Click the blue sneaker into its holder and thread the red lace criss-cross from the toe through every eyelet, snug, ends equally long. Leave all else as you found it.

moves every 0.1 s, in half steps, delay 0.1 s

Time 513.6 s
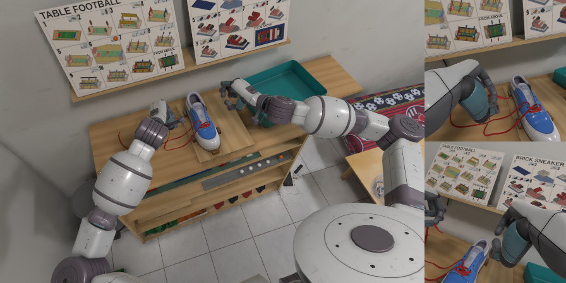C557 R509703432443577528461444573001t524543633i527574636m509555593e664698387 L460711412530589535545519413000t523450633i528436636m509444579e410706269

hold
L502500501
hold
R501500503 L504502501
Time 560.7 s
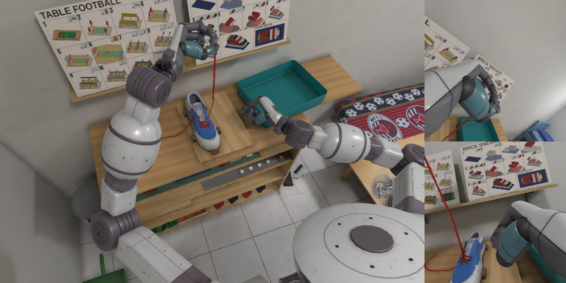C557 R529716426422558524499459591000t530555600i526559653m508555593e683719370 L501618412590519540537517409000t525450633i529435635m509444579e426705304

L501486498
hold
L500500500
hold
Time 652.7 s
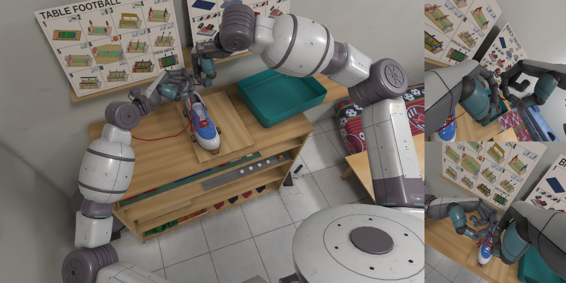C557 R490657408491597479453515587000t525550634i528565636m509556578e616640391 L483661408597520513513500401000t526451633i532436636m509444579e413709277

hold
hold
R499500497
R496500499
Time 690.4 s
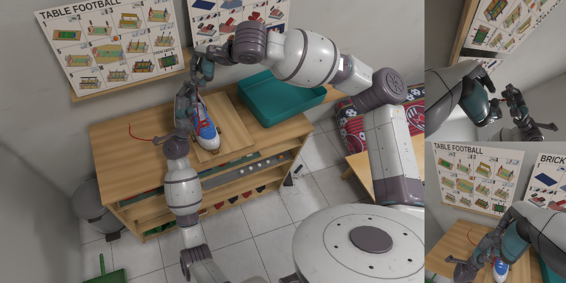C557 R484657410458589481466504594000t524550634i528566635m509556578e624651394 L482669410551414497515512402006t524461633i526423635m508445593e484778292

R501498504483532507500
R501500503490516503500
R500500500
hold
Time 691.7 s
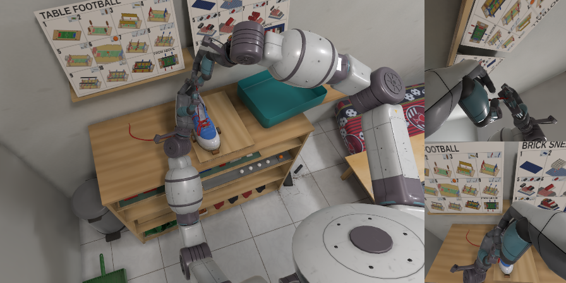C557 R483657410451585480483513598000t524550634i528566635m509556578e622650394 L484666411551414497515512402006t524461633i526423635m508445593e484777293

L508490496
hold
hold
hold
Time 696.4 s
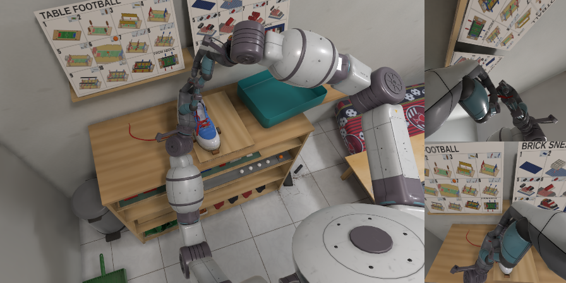C557 R484656411451585480483513598004t524540634i527576635m509555593e622650394 L485663410551414497515512402000t524450633i528435635m509445579e484777294

R526474511e518486496
R531478513e525488496
R533478514e525490496
R526484511
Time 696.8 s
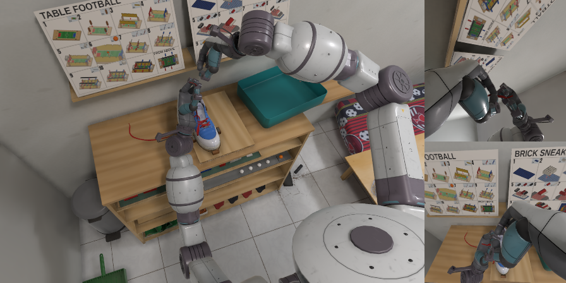C557 R489651413451585480483513598004t524540634i527576635m509555593e626648393 L486663410551414497515512402000t524450633i528435635m509445579e484777293

R513492507
hold
hold
hold
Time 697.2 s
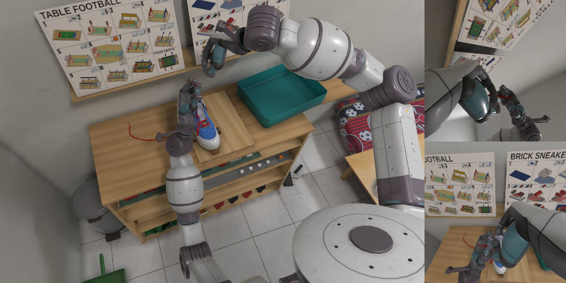C557 R492649414451585480483513598004t524540634i527576635m509555593e628647393 L485663410551414497515512402000t524450633i528435635m509445579e484777294

R529506508513490500500 L486498493494500523500e436480483
R557514518526482499500 L471498487487498548500e381460470
R570520523532476499500 L460494481485496560500e345438457
R563524519532476499500 L464496483483496560500
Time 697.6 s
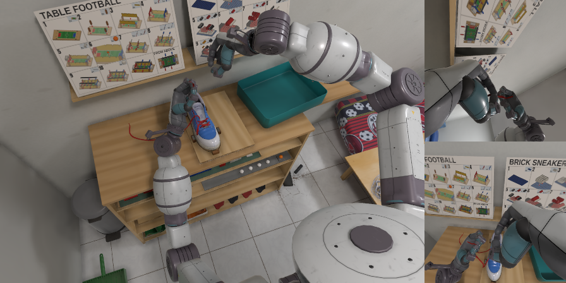C557 R499651417453587487475502597004t524540634i527576635m509555593e635649393 L483663409568427502513509401000t524450633i528435635m509445579e472773291

R556530520530478500500 L462494482483498560500
R549540518527482501500 L464494483483498560500
R537552515524488504500 L461494484485498560500
R529562513521492507500e557548489 L459496483485496560500
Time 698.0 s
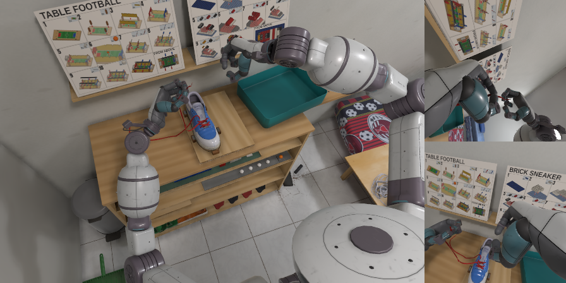C557 R511658421454589499461481590004t524540634i527576635m509555593e651658391 L477664406592461510512503401000t524450633i528435635m509445579e441755281

R521568512518494509500e549544488 L453498483487494561500
R515572512518496509500 L451498482490494562500
R509572512519496507500 L449500482493494561500
R506570513517496506500 L448504484493492561500
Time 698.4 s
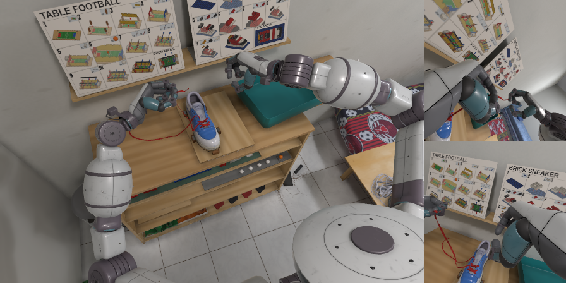C557 R514672424449586510459466585004t524540634i527576635m509555593e662668389 L468665403599504515515501401000t524450633i528435635m509445579e422733275

R501568515515498505500 L447506483493492561500
R496566516513500505500e512542496 L449506482493494561500
R491564518511500504500e505538498 L449514482493494561500
R487562519511500504500e503540499 L449522484494492559500
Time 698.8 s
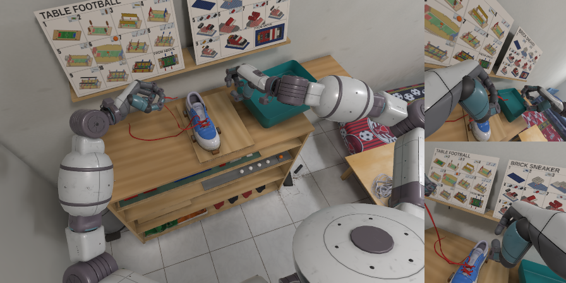C557 R514686427447582518459456580004t524540634i527576635m509555593e667678387 L457669399587546519519504402000t524450633i528435635m509445579e413715271

R485560518513500505500e498544499 L446530485494492557500
R485560518513500505500e494546500 L450538486495490556500
R487560519511500504500e496546499 L457544489497490554500
R488556517511500504500 L469552493496490552500
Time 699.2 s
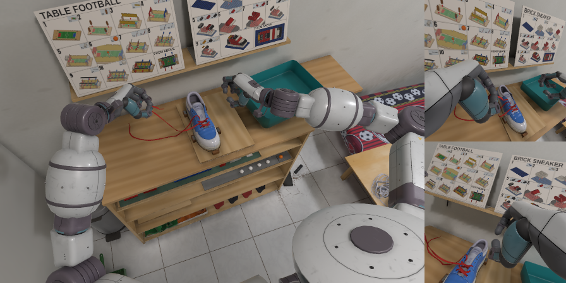C557 R511699431444579525460448576004t524540634i527576635m509555593e666687387 L445677397560577521523509403000t524450633i528435635m509445579e408704266

R492536512 L490562503499490544500
L508572513500488534500e497504484
L526574522503486527500
R501498498 L537568528504486525500
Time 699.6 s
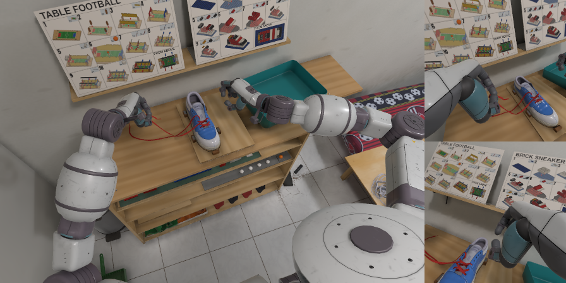C557 R510705434443577529461444573004t524540634i527576635m509555593e665693387 L442692398533591525528516405000t524450633i528435635m509445579e407703262

L547558536503490520500
L551548542502494513500
L552540544502494511500
L554534545502494511500
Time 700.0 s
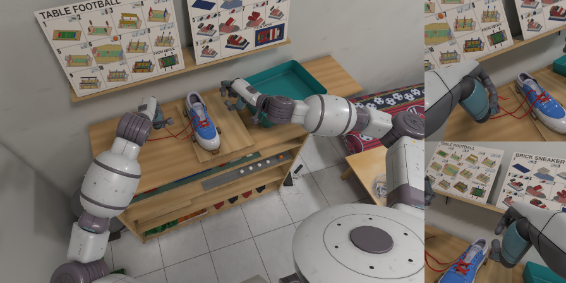C557 R510705434443577529461444573004t524540634i527576635m509555593e665693387 L451703406520594528532521408000t524450633i528435635m509445579e409707267

L555530543502494511500e523514555
L551528542503494510500
L533518527
hold
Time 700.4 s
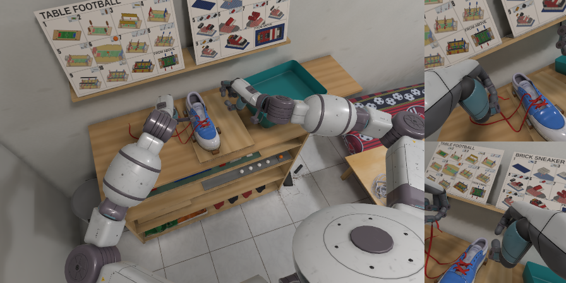C557 R510705434443577529461444573004t524540634i527576635m509555593e665693387 L462709415512594531534525409000t524450633i528435635m509445579e414711279

hold
hold
hold
hold
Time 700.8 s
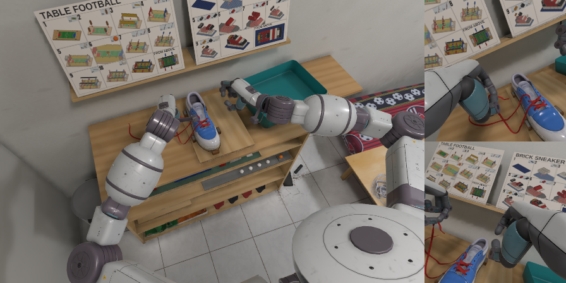C557 R510705433443577529461444573004t524540634i527576635m509555593e665693387 L462710415512594531534526410000t524450633i528435635m509445579e415711280

R501502503
hold
hold
hold
hold
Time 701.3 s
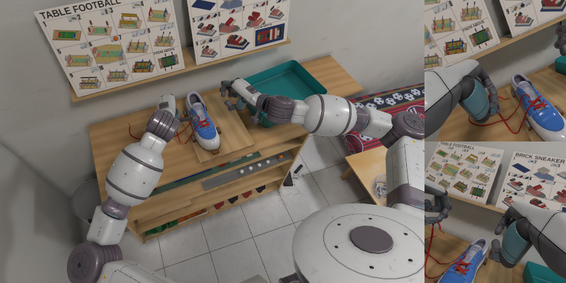C557 R510705434443577529461444573004t524540634i527576635m509555593e665693387 L462710415512594531534526410000t524450633i528435635m509445579e415712280

hold
Rt512506502i498511506m499500506
Rt540524499i499543512m498510535
Rt556544487i501576501m496560561
Rt547560470i507582482m498614540
Rt516564458i509553478m500617502
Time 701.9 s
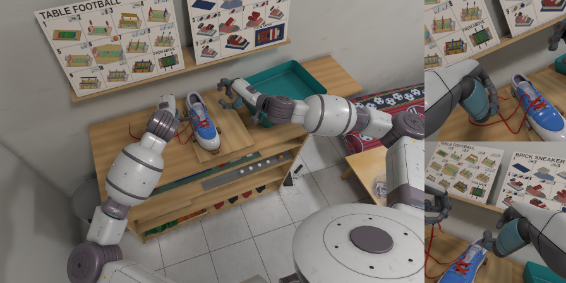C557 R510705434443577528461444573011t562560635i525618648m507566631e665693387 L462710415512594531534526410000t524450633i528435635m509445579e415712280

Rt494547467i510522485m501574476
Rt491526478i506507494m501525482
Rt494506496i500492508m500498500
Rt496484511i490458528m499457520
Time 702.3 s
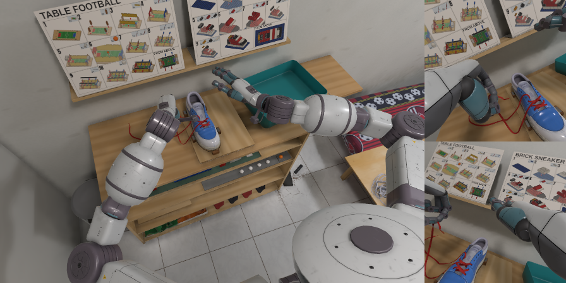C557 R510705434443577528461444573032t580625592i536671625m506682633e665693387 L462710415512594531534526410000t524450633i528435635m509445579e415712280

Rt486465519i489418533m500397507
Rt472450513i494405519m502386465
Rt458445497i499429502m503421441
Rt467462493
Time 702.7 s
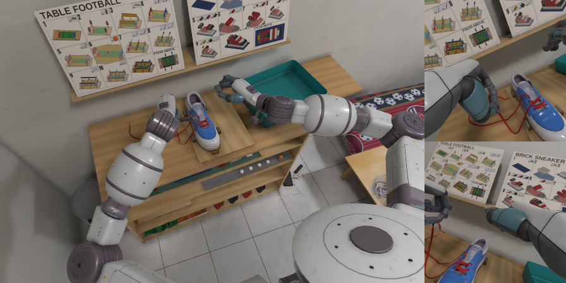C557 R510705434443577528461444573000t564595608i525597659m506582641e665693387 L462710415512594531534526410000t524450633i528435635m509445579e415712280

Rt480479493i500488497
Rt491497493i501494498m500499494
R497502501t497499497i500498499
R474514501505498491500t498498498i500498499
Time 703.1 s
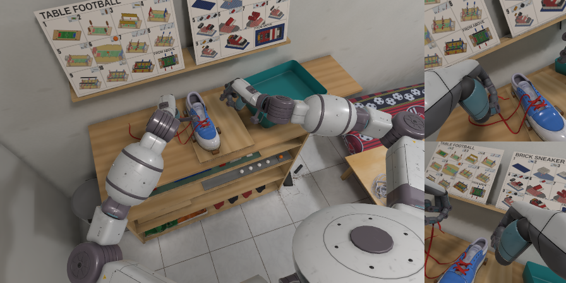C557 R510705434443577529461444573000t531556601i525563655m508554595e665693387 L462710415512594531534526410000t524450633i528435635m509445579e415712280

R447532500511498483500t499498499i500499500
R428542500513498477500i501496499e420494529
R425544501513498477500i500497499e416490527
R428540500513498477500i500499500
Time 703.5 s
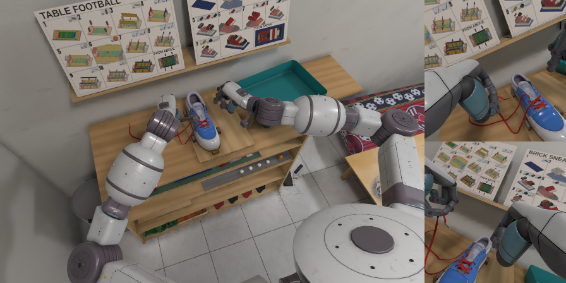C557 R501711434451581532455445570000t530555600i526560654m508554593e655693391 L462710415512594531534526410000t524450633i528435635m509445579e415711280

R430542498513498477500
R430542500513498477500
R430542500513496477500i500499500e412488513
R442540502509498480500
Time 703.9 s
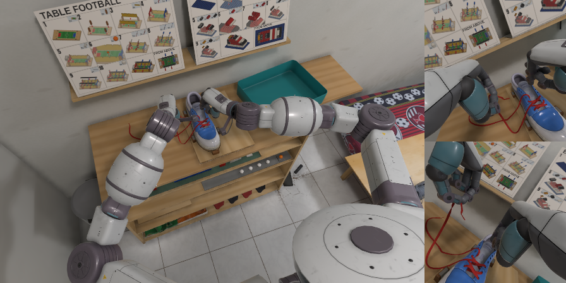C557 R487720435464585539444447564000t530555600i526560654m508554593e637692395 L462709415512594531534526410000t524450633i528435635m509445579e415712280

R460532505507498486500i500499500
R482532508
R496528511 L502500501
R502526511
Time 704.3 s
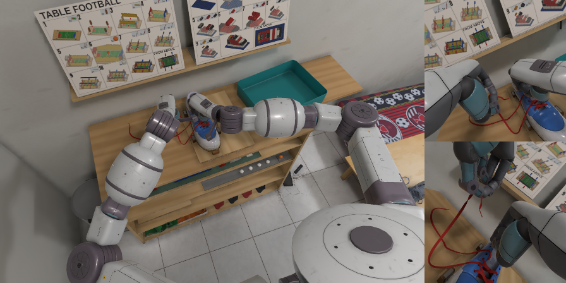C557 R478727436473586543437451560000t530554600i526559654m508554593e625692396 L462710415512594531534526410000t524450633i528435635m509445579e415711280

R500522511
R499516508e500504500
hold
hold
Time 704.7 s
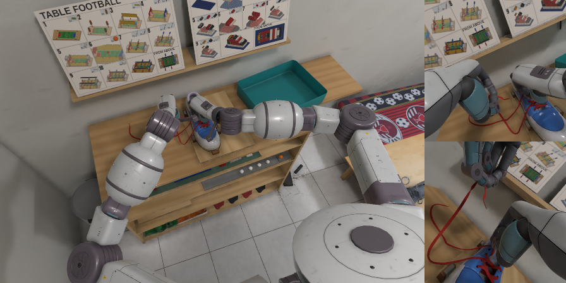C557 R478732438473586543437451560000t530554600i526559653m508554593e625695396 L462710415512594531534526410000t524450633i528435635m509445579e415712280

hold
hold
hold
R503506499
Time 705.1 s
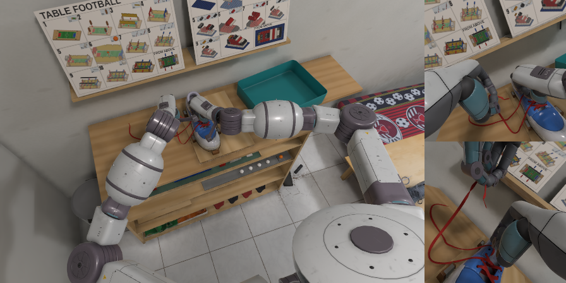C557 R478732438473586543438450560000t530554600i526559653m508554593e625694396 L462710415512594531534526410000t524450633i528435635m509445579e415712280

R508510496
R510512491
R507510486
R504512482
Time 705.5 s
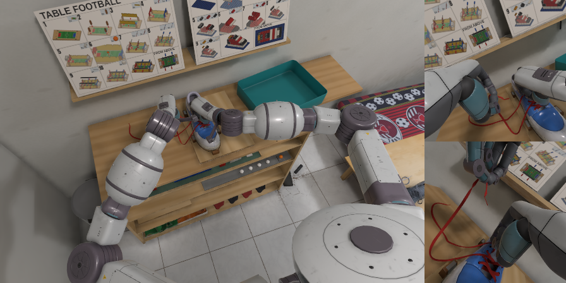C557 R479733437473586543438450560000t530554600i526560654m508554593e627695396 L462710415512594531534526410000t524450633i528435635m509445579e415712280

R502512482
R500512483
R500512483i500498499
R498514482e498504499
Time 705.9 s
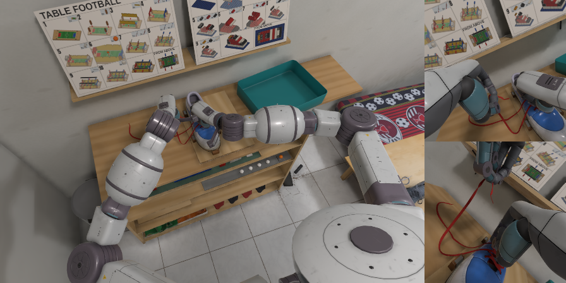C557 R480736433473586543438450560000t530554600i526560654m508554593e627698395 L462710415512594531534526410000t524450633i528435635m509445579e415712280

R496512482i500499500
R493506483i500501500
R493498485i500500501
R495486496499500504500i500501500
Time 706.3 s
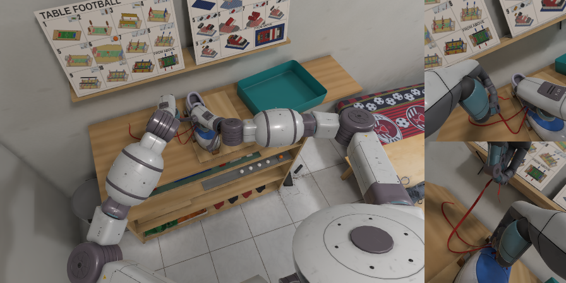C557 R479738430473586543438450560000t530554600i526559653m508554593e626699395 L462710415512594531534526410000t524450633i528435635m509445579e415712280

R503476510495500509500
R517472525491500514500
R524468539487500519500i500501500e539496497
R527470544484500520500e544496497
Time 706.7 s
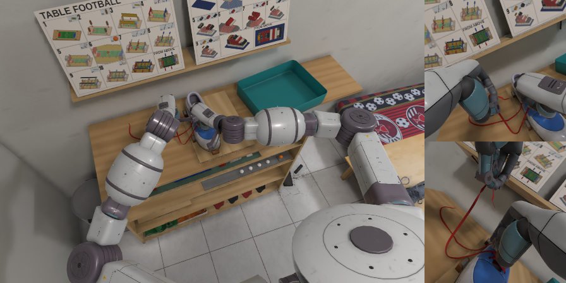C557 R479734431468586540440449562000t530554600i526559653m508554593e629699395 L462710415512594531534526410000t524450633i528435635m509445579e415712280

R527470544486500521500e544500495
R523484536490500516500
R517496529492500512500
R512512521
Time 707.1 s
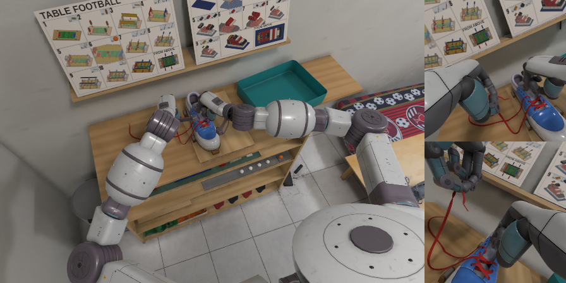C557 R484728439457584532447448567000t530554600i526559653m508554593e637699394 L462710415512594531534526410000t524450633i528435635m509445579e415712280

R505522515
R502518507
hold
hold
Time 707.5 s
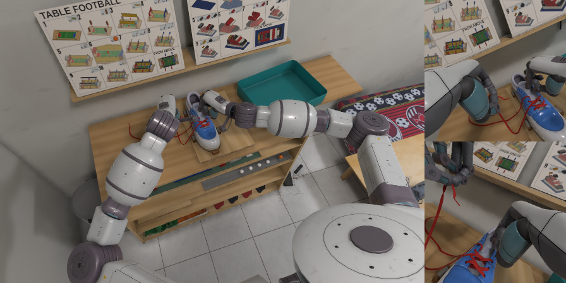C557 R486731442455584530449448568000t530554600i526559653m508554593e639701393 L462710415512594531534526410000t524450633i528435635m509445579e415712280

hold
hold
hold
R498500499
hold
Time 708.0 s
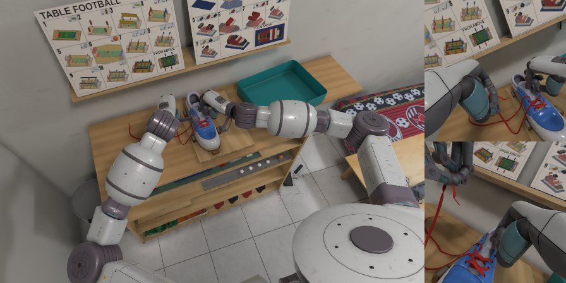C557 R486731442455584530449448568000t530554600i526559653m508554593e639701393 L462710415512594531534526410000t524450633i528435635m509445579e415712280

hold
hold
R486488491504500495500
R471476481508500488500
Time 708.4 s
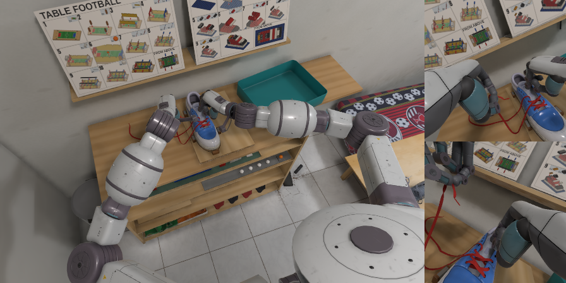C557 R486731442455584530449448568000t530554600i526559653m508554593e639701393 L462710415512594531534526410000t524450633i528435635m509445579e415712280

R456480469516500472500e437450516
R453498466522500461500e420442516 L498500499
R459510472521500465500e424456511
R471524485514502473500
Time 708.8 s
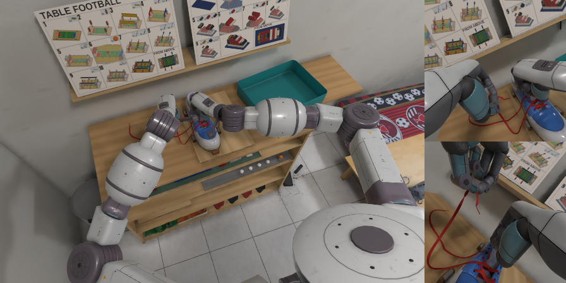C557 R478729437472587541438451562000t530554600i526559653m508554593e627693396 L462710415512594531534526410000t524450633i528435635m509445579e415711280

R485532501507502486500
R493536508
R503530510
R508518507
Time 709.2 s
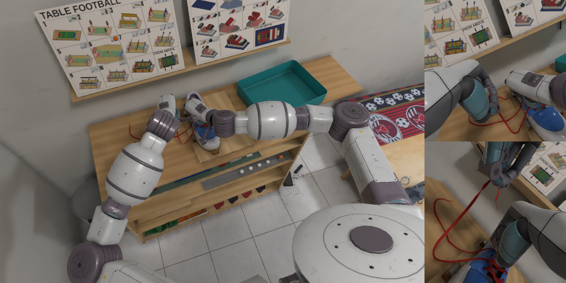C557 R475735437480587545434454560000t530554600i526559653m508554593e619692396 L462710415512594531534526410000t524450633i528435635m509445579e415712280

R508510496
R505508485e506500500
R506508479
R506508479
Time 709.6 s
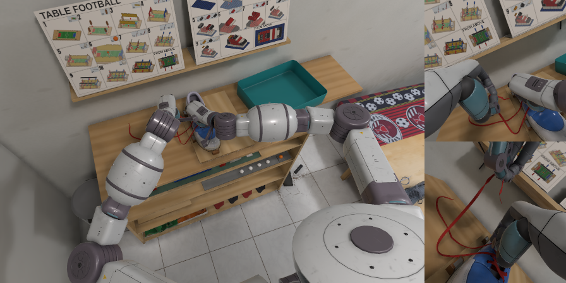C557 R477738436480587545435454560000t530554600i526559653m508554593e620694396 L462710415512594531534526410000t524450633i528435635m509445579e415712280

R506508479
R505510480
R506510479
R504510478
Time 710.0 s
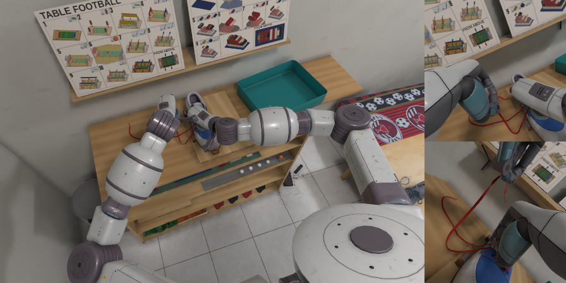C557 R478739431480587545435454560000t530554600i526559653m508554593e622696396 L462710415512594531534526410000t524450633i528435635m509445579e415712280

R505508480
R504508482e504502499
R504508484e500498500
R500508487
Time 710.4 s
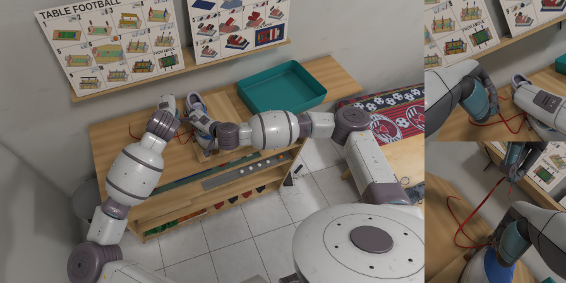C557 R479741427480587545435454560000t530554600i526559653m508554593e622697396 L462710415512594531534526410000t524450633i528435635m509445579e415712280

R500508487
R502506488
R503504492
hold
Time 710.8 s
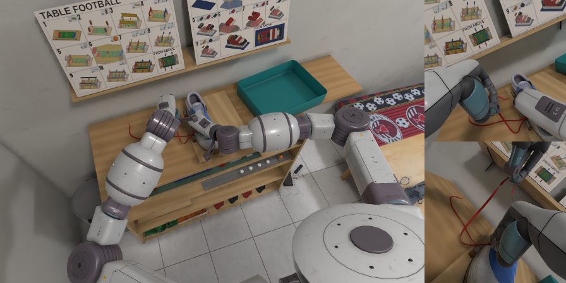C557 R479743424480587545435454560000t530554600i526559653m508554593e622698395 L462710415512594531534526410000t524450633i528435635m509445579e415712280

Ri499502501
hold
R498498499
R490494492i500501500
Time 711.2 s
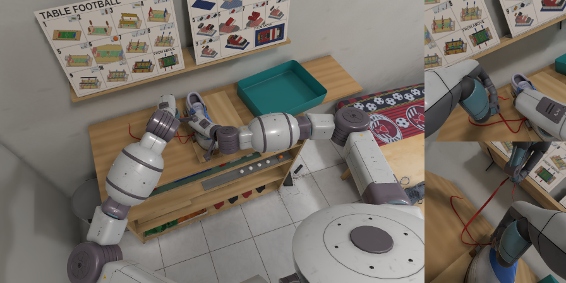C557 R479743424480587545435454560000t530554600i526560654m508554593e622698395 L462710415512594531534526410000t524450633i528435635m509445579e415712280

R484486486i500499500
R486476486
R493466491e492478504
R502460501e501470504
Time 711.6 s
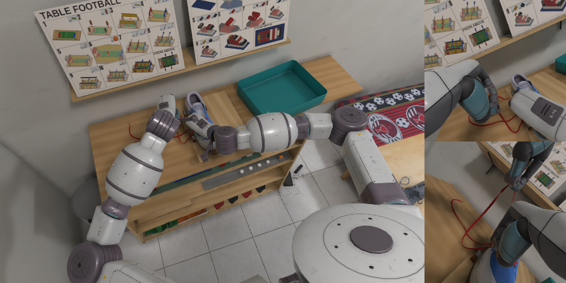C557 R476739422480587545435454560000t530554600i526560654m508554593e620697396 L462710415512594531534526410000t524450633i528435635m509445579e415712280

R507460509499500502500
R515472522495500509500
R521484535490498516500
R525494547489500519500
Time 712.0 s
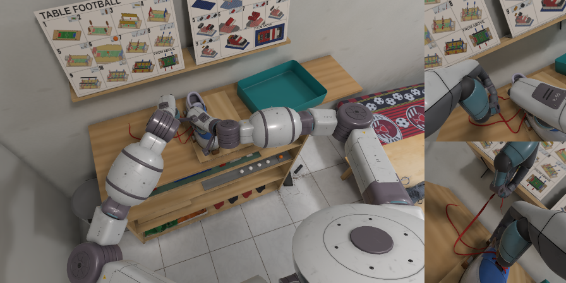C557 R478732425477587543436453561000t530554600i526559654m508554593e622693396 L462710415512594531534526410000t524450633i528435635m509445579e415712280

R524498551488500521500e549516494
R522500550488500521500
R525498549488500521500
R525502549489500519500
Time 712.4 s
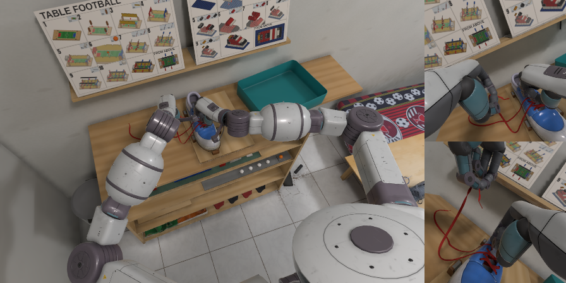C557 R483731435464586536443449565000t530554600i526560654m508554593e632697395 L462710415512594531534526410000t524450633i528435635m509445579e415712280

R524502547489500519500
R513500530
R505500510498500506500
R498498499
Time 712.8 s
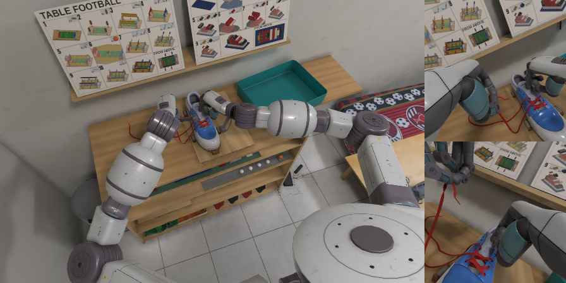C557 R486732442455584530449448568000t530554600i526560654m508554593e639701393 L462710415512594531534526410000t524450633i528435635m509445579e415712280

hold
hold
hold
R499512504 L505516515493494513500
R496522505e494506500 L511532529490486522500
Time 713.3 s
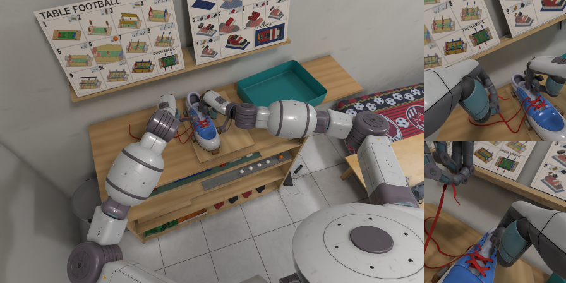C557 R486732442454584530449448568000t530554600i526560654m508554593e639701393 L462710415512594531534526410000t524450633i528435635m509445579e415712280

R497528508 L518540538488484528500
R499522508 L519538536488484528500
R498518506 L516532531489484526500
R499514504 L517528525492486523500
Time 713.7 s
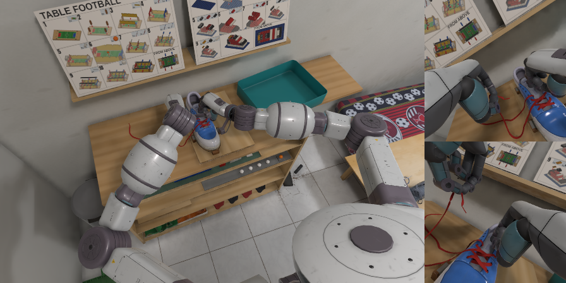C557 R485736444455584530449448568000t530554600i526560654m508554593e638703393 L464717422493597524539525411000t524450633i528435635m509445579e421711292

R499510502 L516526521493490519500
L515524516495494513500e520494533
L514522514494494511500
L512520513497494509500
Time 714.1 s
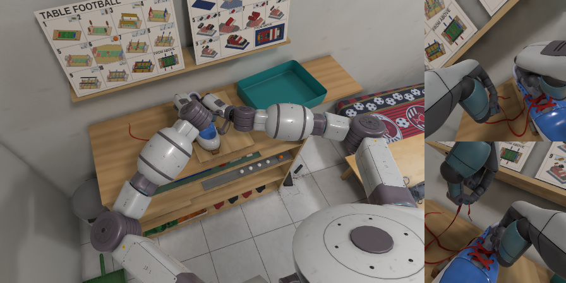C557 R485738444454584530449448568000t530555600i526560654m508554593e638705393 L466723426479596517543525413000t524450633i528435635m509445579e426711302

L514520514497494509500
L515520512497496509500
Rt499500500 L508512507
L503504503
